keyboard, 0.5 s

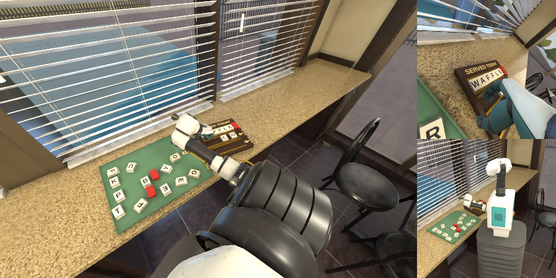R -31 613 579, 0 100 0, 62 0 78, 40, tips 15 19 124, 24 74 125, 6 75 125, -10 41 66, -21 39 60. Base. Head -56 46. Camera 676, 0 72 69, 100 0 0

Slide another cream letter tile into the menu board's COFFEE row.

> a148 s59 q25
